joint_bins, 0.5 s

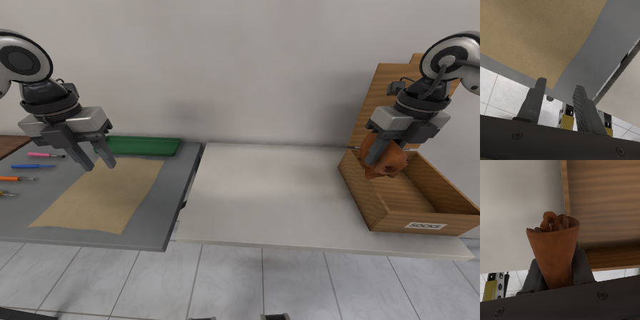R joints 95 69 -84 106 -85 100 -143, 409 -335 938, 0 1 -100, 1 -100 -1, 23. L joints 83 63 -69 107 92 -105 53, 416 299 942, 0 0 -100, 15 -99 0, 36. Torso joints 329. Base. Head -2 42. Camera 123 -3 1208, 74 -3 -67, -4 -100 0

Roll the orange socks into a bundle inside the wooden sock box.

111 158 127 91 113 115 59 43 128 128 128 128 128 128 128 83 128 128 128 128 128 128
